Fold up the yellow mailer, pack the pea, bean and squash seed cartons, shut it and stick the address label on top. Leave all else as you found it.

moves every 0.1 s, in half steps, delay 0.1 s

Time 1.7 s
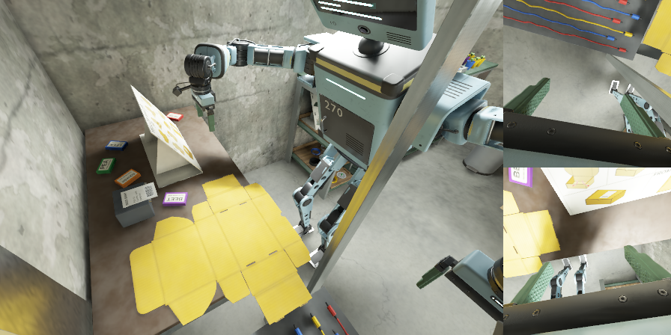C544 R458626444499600499452500588110e489583514 L589617275500600500451500587110e657558312

hold
R500490500 L500490500
R500468500499500502500e505494497 L500470500499500502500e505480504
R500448500497500503500e512482494 L502452501497500503500e506458505
R500442500e516464493 L502446501e502440510
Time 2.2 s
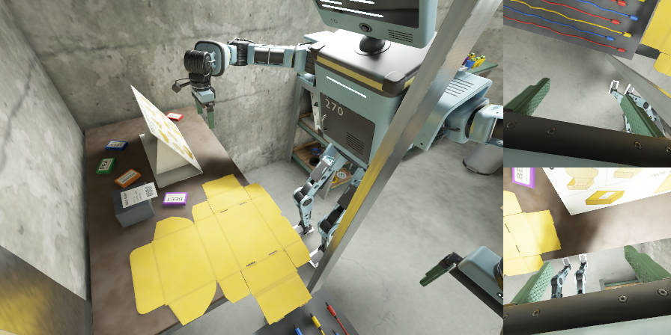C544 R458620444498600498452501588110e489583514 L589612275499600500451500587110e657556312

R500460500e517466488 L502460501e494442508
R500482500e520472488 L498478499501500498500e488446506
R498504499503500497500e514488488 L496498499503500497500e485466503
R500514500e503504493 L498510499
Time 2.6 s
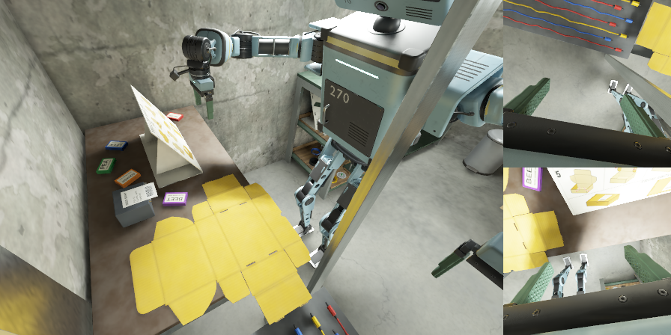C544 R458612444498600498452501588110e493575512 L590603275499600500451500587110e657544314

hold
hold
R500490500
hold
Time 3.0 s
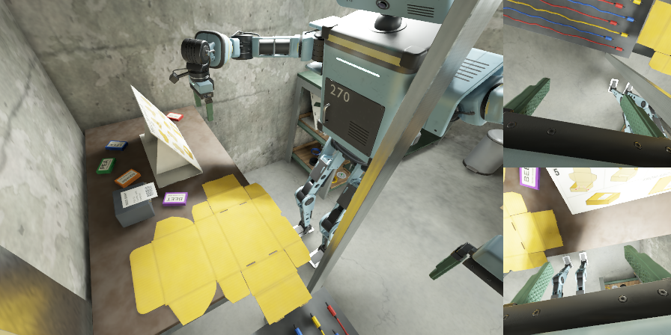C544 R458614444499600499452500588110e494576511 L590605275500600500451500587110e655543314

L499502502
L502508504502504501500
L507514508503510500500
L510522513504514501500
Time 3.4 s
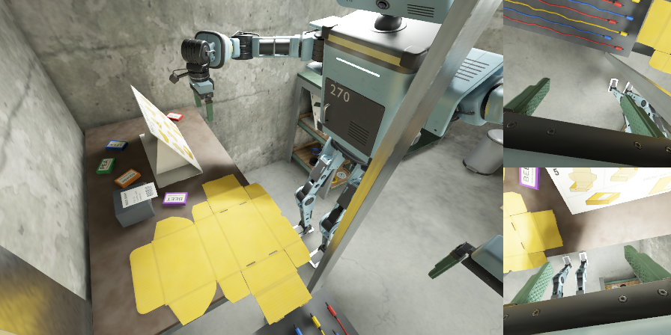C544 R458615444499600499452500588110e494576511 L590606275500600501453499588110e656543314

L512532520507518501500e518532494
L516540525507524501500e528546494
L516546531507528503500e529548495
L517550537509532505500e535556498
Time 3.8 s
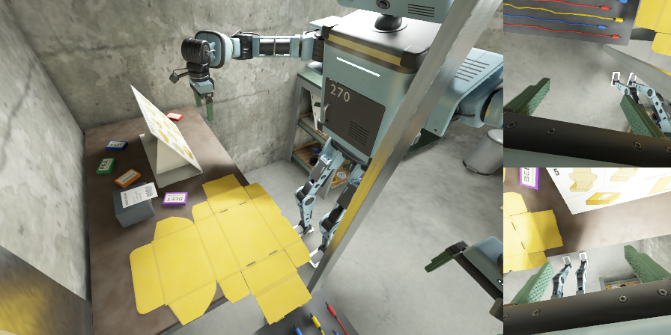C544 R458614444499600499452500588110e494576511 L593614280500600506467494594110e660550313

L519550541508536506500e536564500
L519554546507538508500e539570506
L517554549507540511500e539576509
L514552553506542512500e540580514
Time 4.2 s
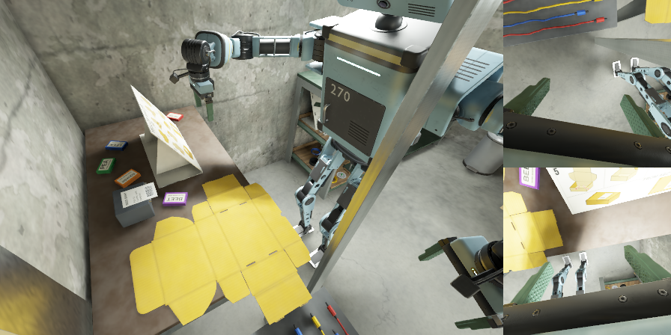C544 R458615444499600499452500588110e494576511 L597625290497599512495488599110e668563313

L515550555504544514500e542584521
L513544557502544517500e541586528
L513540557501542518500e539584534
L510534554498540519500e531584538
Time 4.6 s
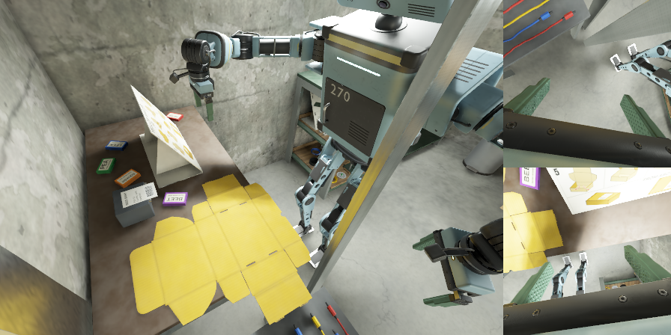C544 R458614444499600499452500588110e494575511 L600636302490598517529487595110e677582317

L507530555495538519500e529584544
L507526552492536519500e525580548
L507520549492532519500e523574552
L505516545491530518500e521568553
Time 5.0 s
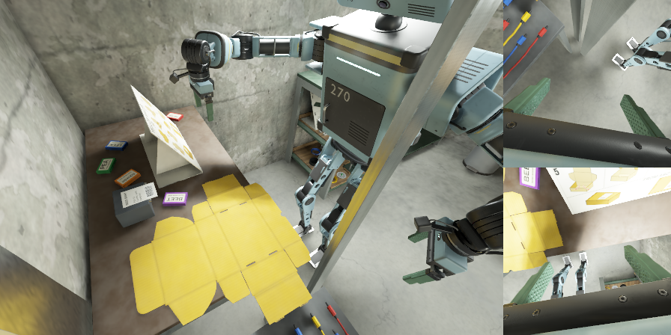C544 R458614444499600499452500588110e494576511 L601642313480597516556498583110e684600327

L506512541489526517500e516564554
L504508537487522516500e513558554
L505506532489520514500e510550552
L505504529490518512500e507544549
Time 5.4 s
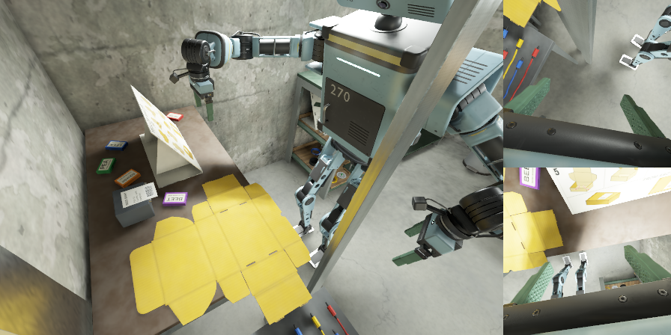C544 R458614444499600499452500588110e494576511 L602644322470595513570512571110e687614339

L504502524490514510500e505536542
L503500518491510508500e504530537
L503500515492508507500e503524531
L503500512493506505500e501516524
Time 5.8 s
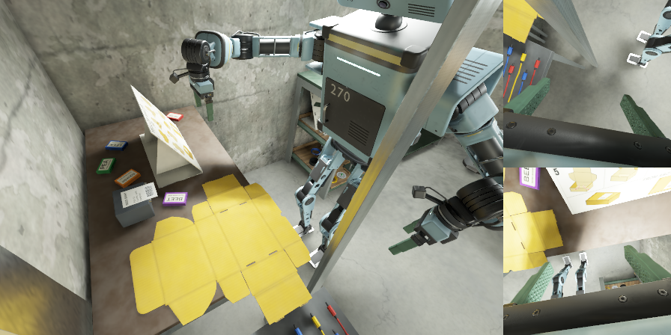C544 R458615444499600499452500588110e494575511 L603644327464593509575523562110e689622348

Le502510514
L500500503
L500502500500500500500
L500500500
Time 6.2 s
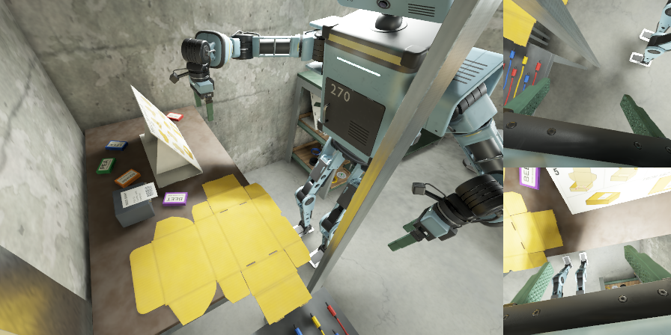C544 R458614444499600499452500588110e494575511 L604644328463593508576525560110e689625352

hold
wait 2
R501500496494506498500
R503500490485514493500
R504500485474524487500e504500524
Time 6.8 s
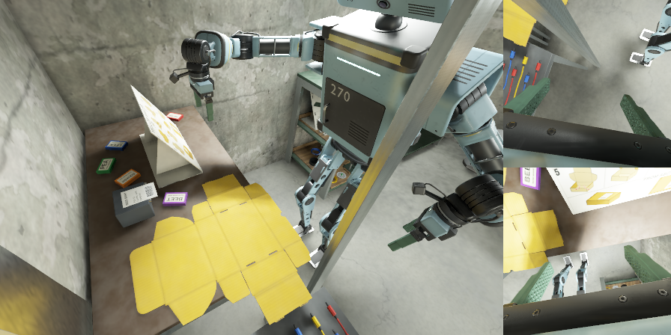C544 R458614444500600497453502588110e494576511 L604644328463593507576526560110e689625352

R503496480465534482500e505498535
R502486476459544477500e507500542
R500476472451552471500e509504546
R490458471446560465500e513502551
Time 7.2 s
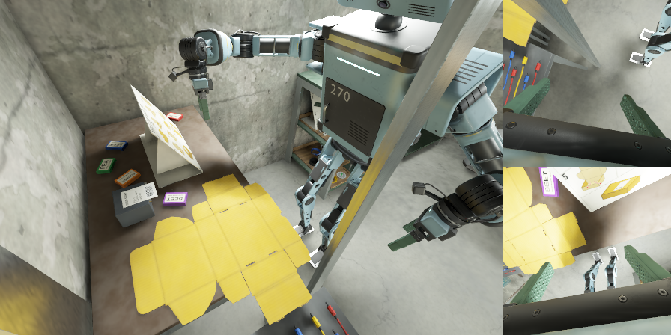C544 R458613439509596472478529593110e495576518 L604645328463593508576525560110e689625352

R480444477444566458500e516502554
R468432485444568452500e517504555
R457416496443570449500e522502556
R448412510443568446500e523502554
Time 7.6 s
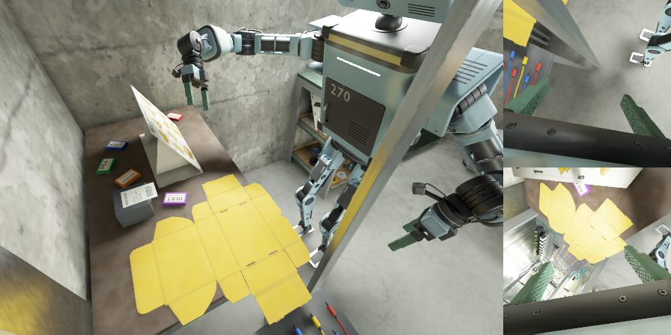C544 R454601434511572431533562571110e498576529 L604644328463593507576526560110e689625352

R441410522445562448500e524496553
R438422532450556450500
R440430539457548455500
R449440541462540462500
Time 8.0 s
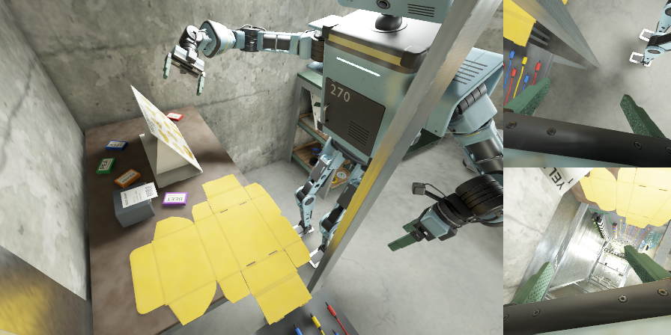C544 R442583439493537407580557517110e503576540 L604645328463593508576525560110e689625352

R458456536470530471500e516496525
R472472526479520481500
R487486513489510491500
R497500503
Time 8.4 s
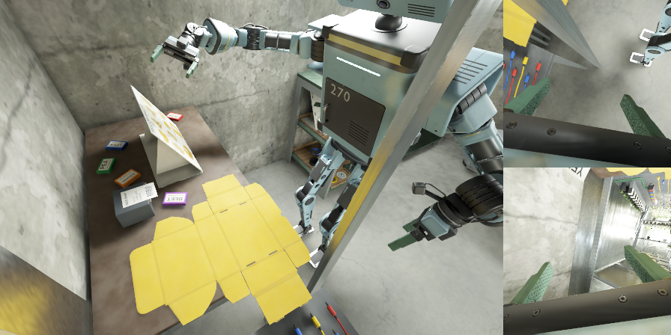C544 R433572447477518404591538485110e506576545 L604644328463593507576526560110e689625352

hold
hold
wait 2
R500496497498502496500
R499494494495502491500
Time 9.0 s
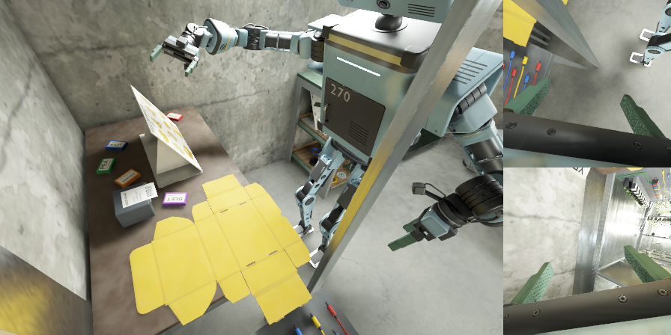C544 R433572447476517404592536483110e507576546 L604644328463593507576526560110e689625352

R499490492490502487500
R497488488487504482500
R497484488484506475500
R497480485483506471500
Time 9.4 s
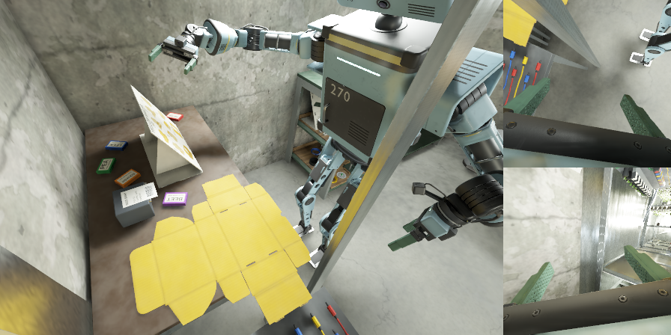C544 R432570446475512404594526479110e506577545 L604644328463593507576526560110e689625352

R495478483478508467500
R494478482474508462500e497496495
R494476482472508455500
R492474481470508451500
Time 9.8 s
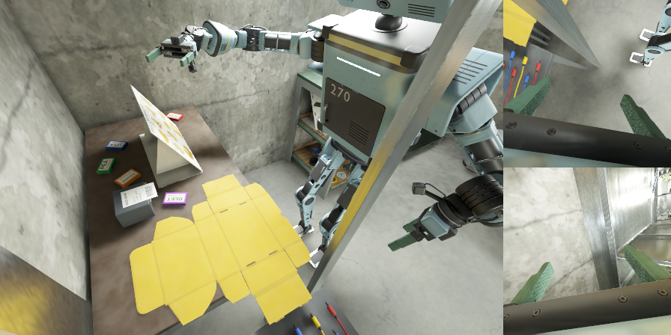C544 R431566442472503404596497472110e505576543 L604644328463593507576526560110e689625352

R489476481467508445500
R487478482466508440500
R484480482465506436500
R484484482460506432500
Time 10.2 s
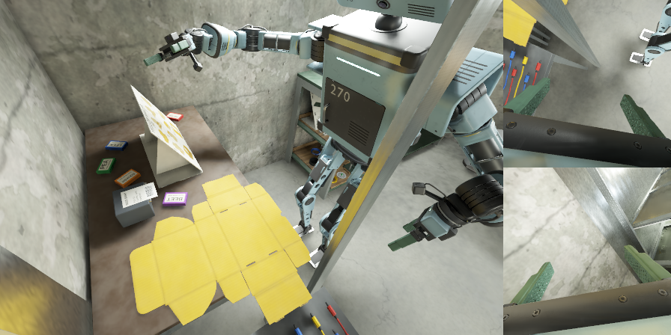C544 R429560438466493406584452473110e504576541 L604644328463593507576526560110e689625352

R481492482459508426500
R480496484459506423500
R480500484459506421500
R478510482457506417500
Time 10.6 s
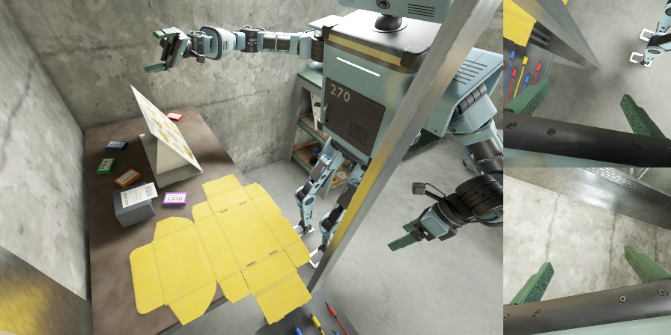C544 R425558434456485412544411493110e502576538 L604644328463593507576526560110e689625352

R478516482456508414500
R481526482456508411500
R484532485456508411500
R488544483457510409500
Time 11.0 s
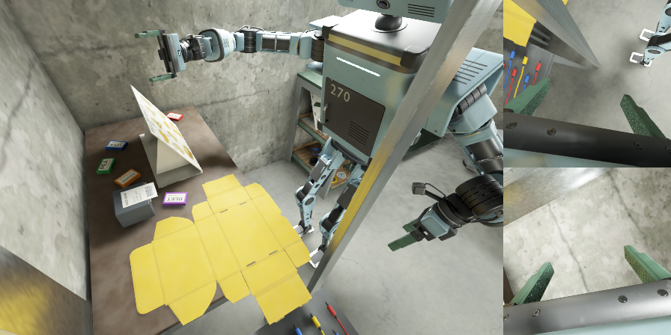C544 R420561430443489419482405525110e500575534 L604644328463593507576526560110e689625352

R492550481456514408500e492498481
R495558483458518405500e494496482
R499562492461524405500e494494482
R503568500467530407500e494494485
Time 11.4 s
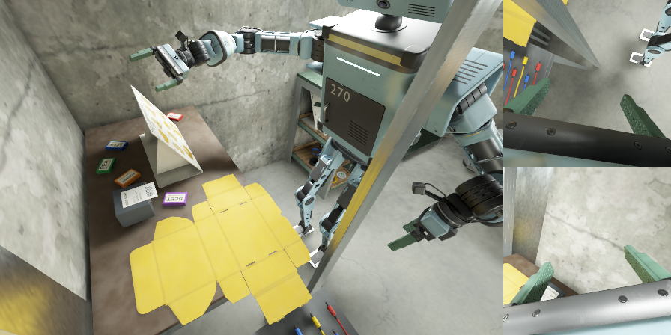C544 R418572427433507426433451556110e499575530 L604644328463593507576526560110e689624352

R504564514480536417500e494492488
R509556528492536430500
R513542538501534444500
R516538544508532452500
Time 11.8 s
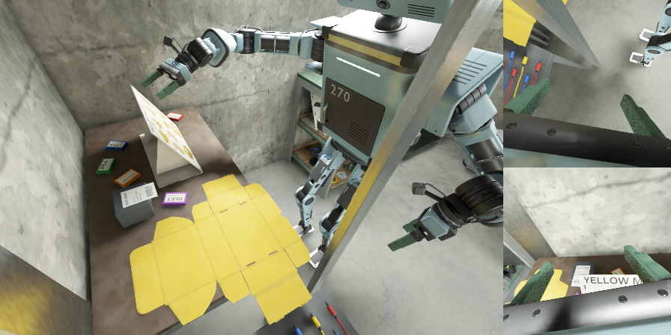C544 R419586429430538439437506577110e498574528 L604644328463593507576526560110e689625352

R521534548511528458500
R528530545514526460500e500494497
R535526546513524462500e500496497
R540524543514522463500e500494497
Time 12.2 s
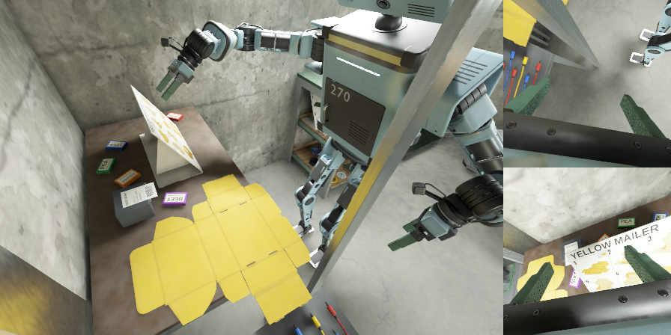C544 R424593439436564458460519590110e498572528 L604644328463593507576526560110e689625352

R542518544515522466500e498492496
R544514541515518468500e498494496
R546510539515516471500
R544508538514516473500
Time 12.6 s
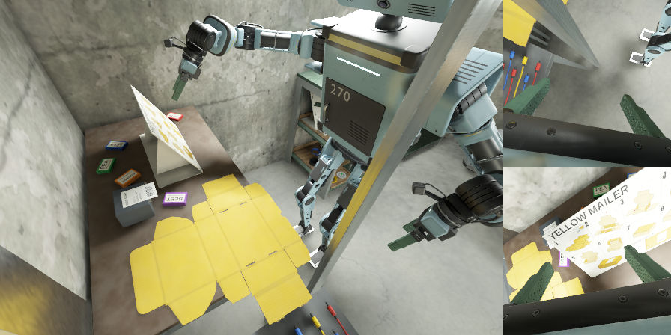C544 R434598448450582474479517596110e498571528 L604644328463593507576526560110e689624352

R542504534514514473500
R541500533514510476500
R537498527513508480500
R533498526511508483500
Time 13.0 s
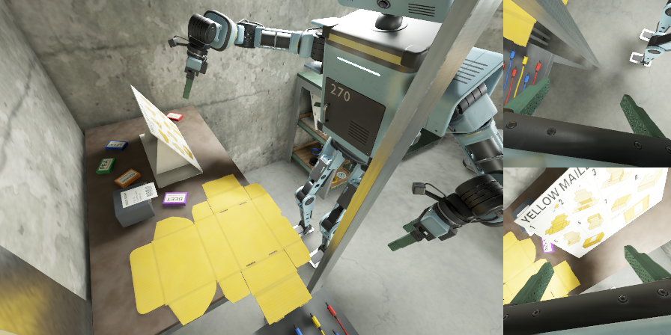C544 R443598456465593488492510599110e498569528 L604644328463593507576526560110e689624352

R530496524510508485500e498502499
R525496520510506488500e498504496
R522498515508504491500
R514494511505502494500
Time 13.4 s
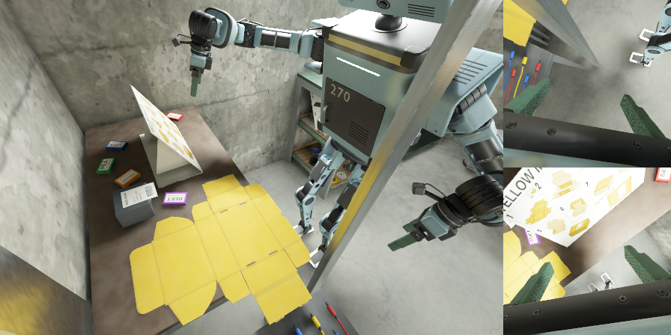C544 R450598461476597497498503600110e498569527 L604644328463593508576525560110e689625352

R509500508504502495500
R505500504
R502500501501500498500
hold
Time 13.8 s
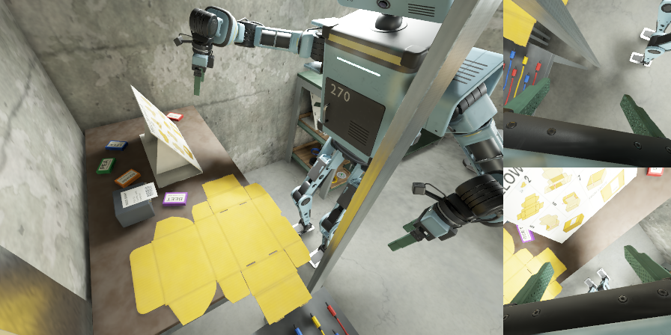C544 R452597463479598500500500600110e498568528 L604644328463593507576526560110e689625352

hold
hold
B501497502
B503493506
B505489510
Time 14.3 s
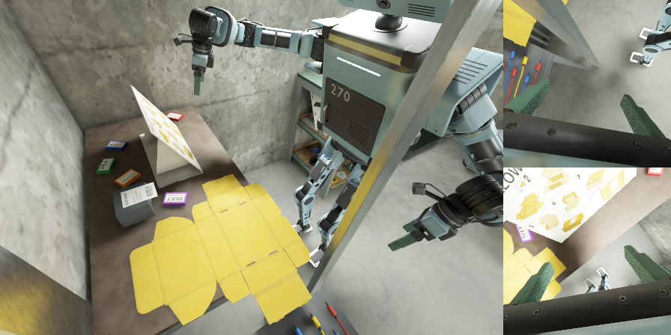C544 R452597462479598500500500600110e497568527 L604644328463593507576526560110e689625352

B506486513
B507482516
B509478519
B511475522
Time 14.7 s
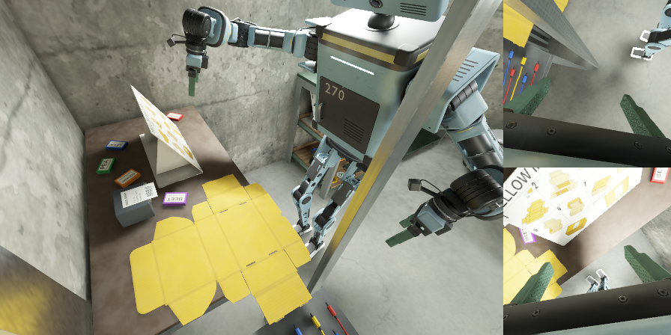C544 R446597460479598499496500600110e489568527 L603644332463593506573526563110e687625359

B512473524
B513470527
B514467529
B515466530
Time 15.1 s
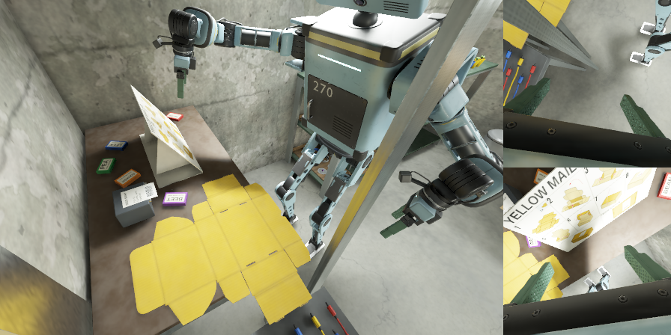C544 R436597456479598498489500599110e473568525 L601644339462593503568526568110e683625372

B516464531
B516463533
B517463534
B517463534
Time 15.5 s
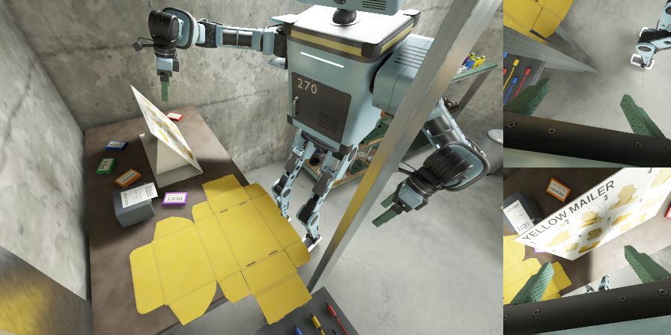C544 R422597449480598496479500598110e453568522 L598644349462593500562526574110e676625390

B516463533
B516463532
B516464531
B515466531
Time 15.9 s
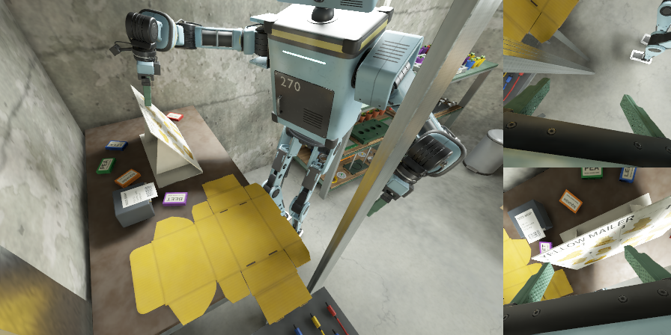C544 R408597440480598494469500595110e432568516 L594644358462592496554526580110e668625407

B514468529
B513470527
B512473524
B510476521
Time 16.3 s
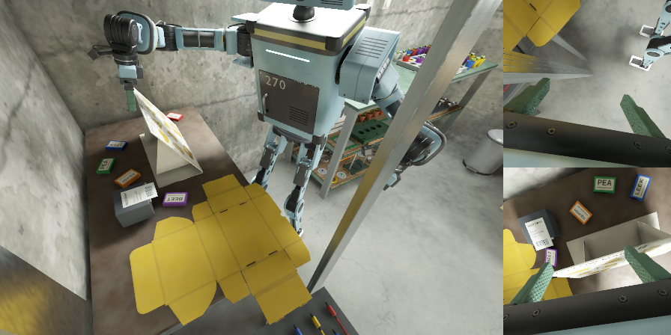C544 R397597431481598492461500592110e414568509 L589644366463593492546526585110e659625421

B509479518
B507482516
B506486513
B504490509
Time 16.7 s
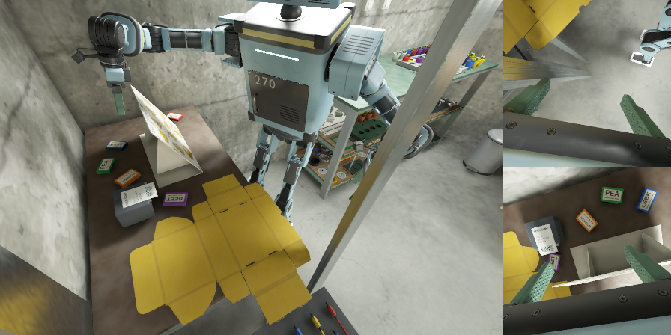C544 R390597425482598491456500590110e403568503 L586644371463593490541526587110e652625430

B503494505
hold
hold
hold
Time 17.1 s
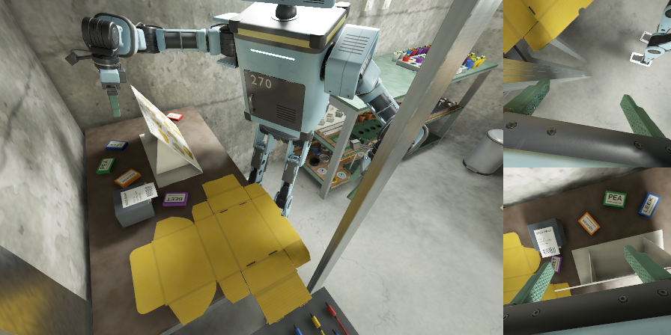C544 R388597423482598490454500589110e399568501 L584644373464593490540526588110e649625433

hold
hold
R506500495500498500500 L493500499
R544500476501490502500 L465504489
